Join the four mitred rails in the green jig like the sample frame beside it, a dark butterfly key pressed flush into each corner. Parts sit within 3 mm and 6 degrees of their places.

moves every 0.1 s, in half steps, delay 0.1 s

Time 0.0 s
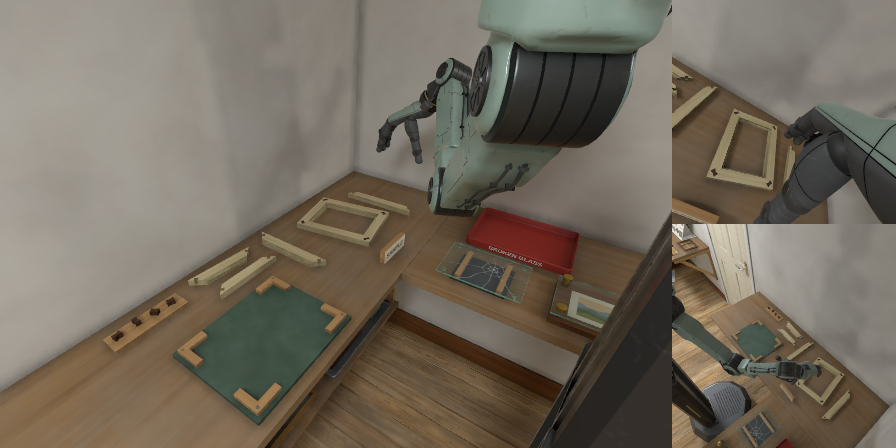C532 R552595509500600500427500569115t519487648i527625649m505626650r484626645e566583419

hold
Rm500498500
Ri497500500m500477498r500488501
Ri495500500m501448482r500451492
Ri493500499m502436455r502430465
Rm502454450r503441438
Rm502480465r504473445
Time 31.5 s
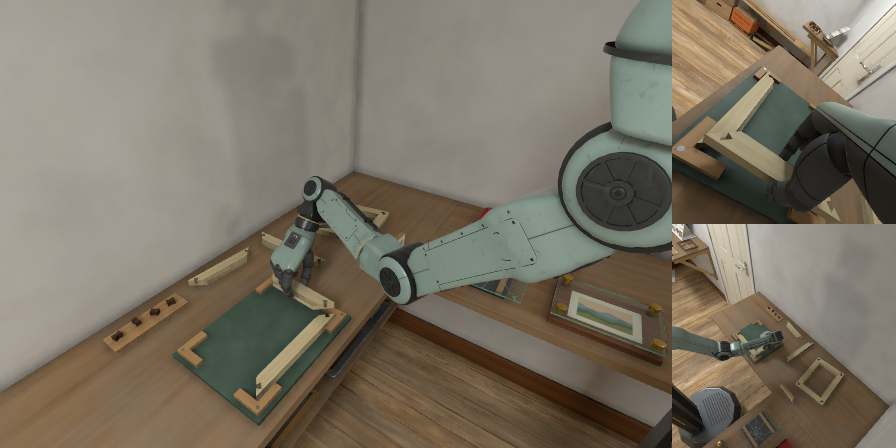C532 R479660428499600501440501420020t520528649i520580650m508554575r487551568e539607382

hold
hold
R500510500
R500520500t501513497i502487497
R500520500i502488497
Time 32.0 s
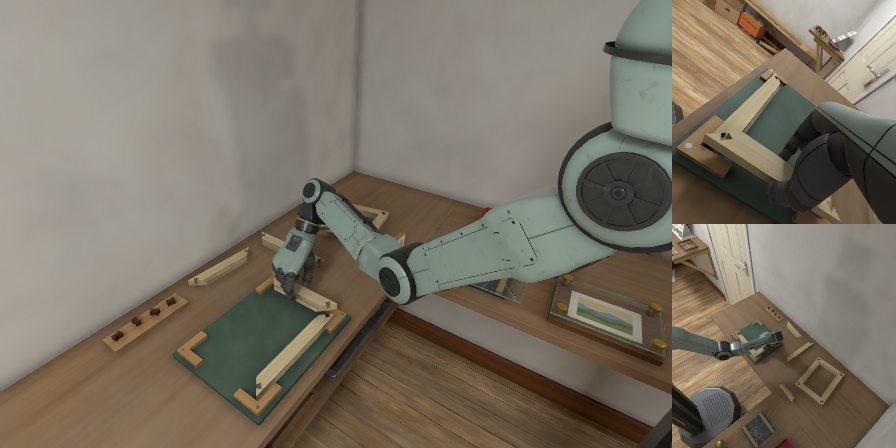C532 R479661427500600500442501419020t520528649i520580650m508554575r487551568e539606382

R498512499t501512497
R498506496t501512498
R496504495i501489498
R498502496t501511498
R499504497
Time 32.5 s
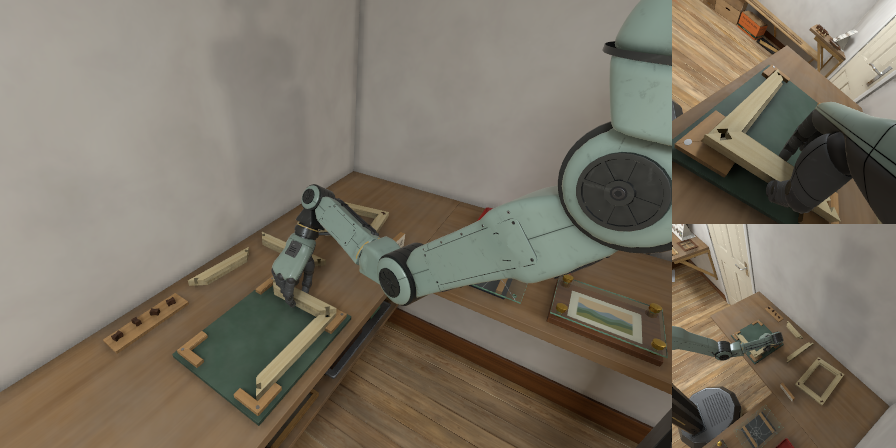C532 R479665427500600500442501419020t520528649i520580650m508554575r487551568e538607382

R499510497
R500514500
R500512500
R500510500
R500508500
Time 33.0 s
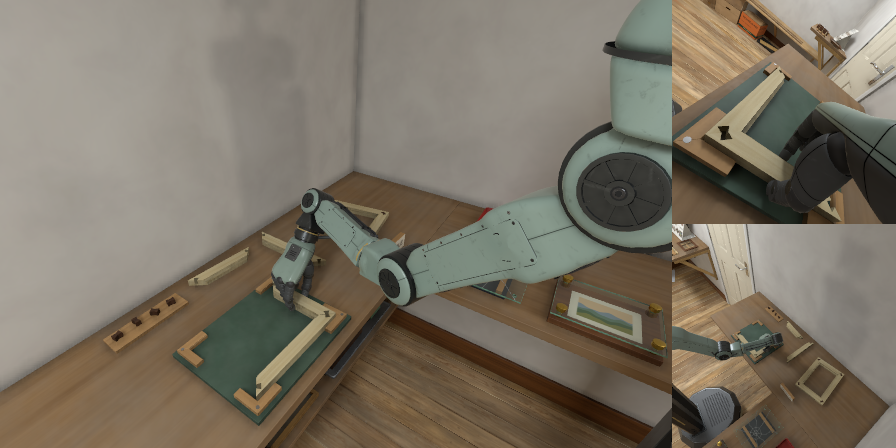C532 R479667426500600500442501419020t520528649i520580651m508554575r487551568e538607382

hold
hold
R502506501t501505499i501494499
Rt500499500i500499500
R502504501i500501500
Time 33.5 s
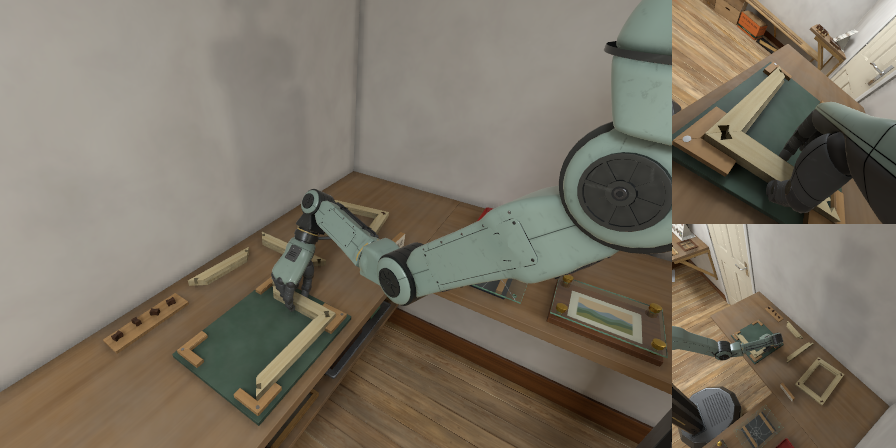C532 R479668426500600500442500419020t520528649i520580651m508554575r487551568e538607382

R503504502
Rt500499500i500501500
R502502501i500501500
R500500500t500495500i499505500m500500501r500500501
R500496500t500493500i499511499m500499506r500498505
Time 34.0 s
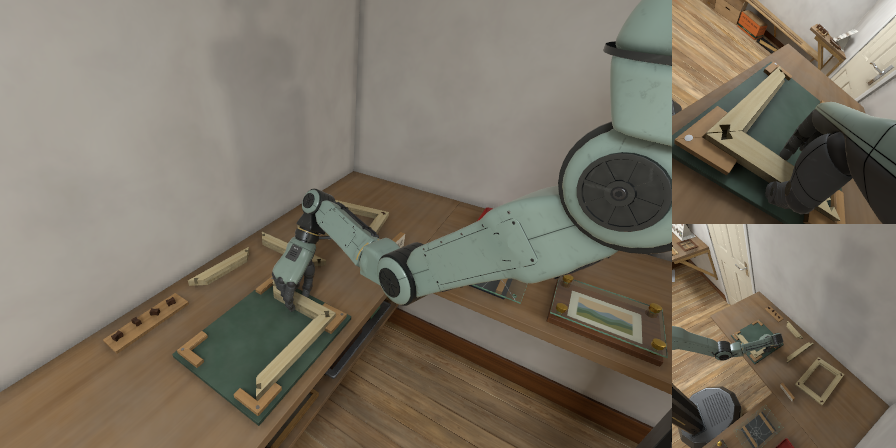C532 R479668427500600500442500419024t519526649i520583651m508554575r487551568e539607382

R498480499t500491500i499515499m500499507r500499506
R497462498500502500500t500494500i500508499m500500507r500499506
R489454502500512500500t500498500i500501500m500500507r500499506
R480458508500524500500t500501500m500499506r500498505
R481472511500524500500m500499505r500499504
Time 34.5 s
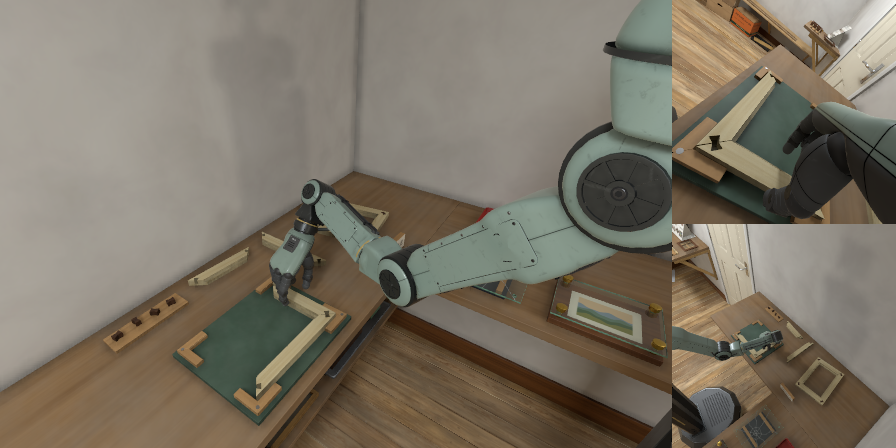C532 R477659427500600501437501423038t519517649i519595650m508553586r487549577e539607382

R484488509500516500500
R492496504499508502500
hold
hold
R500500500
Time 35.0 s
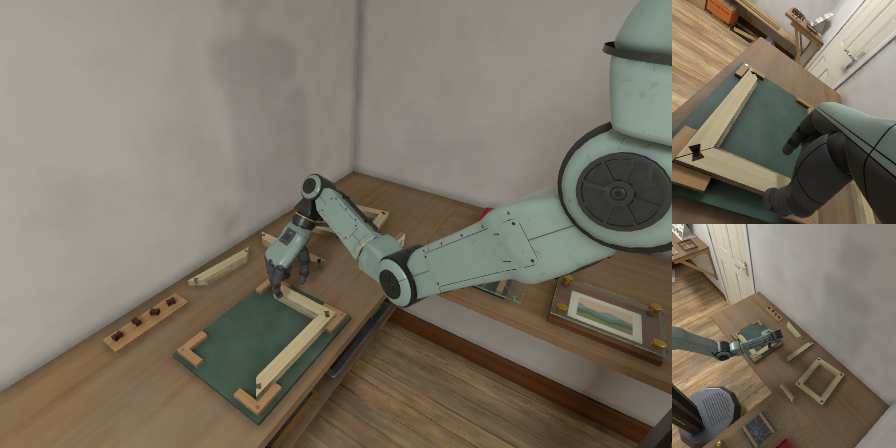C532 R475657429500600500429500430036t519518649i519594650m508552589r487549579e539607382

B501500500
B508500500
B521500500
B535500499
B544500499
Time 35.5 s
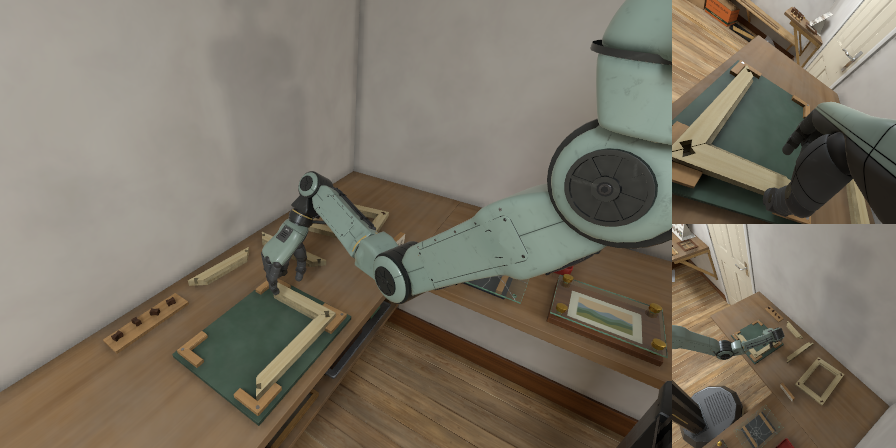C532 R471656432499600501429500430036t519518649i519594650m508552589r487549579e536607384

B546500499
B542500499
B532500499
B518500499
hold
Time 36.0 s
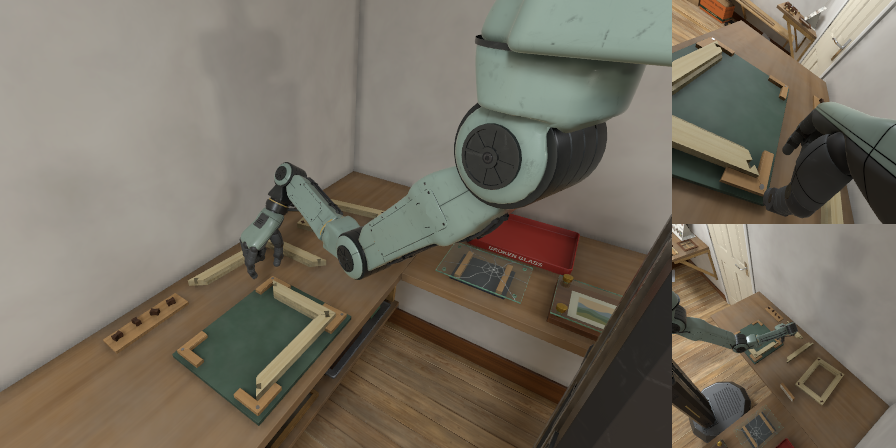C532 R454657448500600500429500430036t519518649i519594650m508552589r487549579e519607400

hold
hold
hold
hold
hold
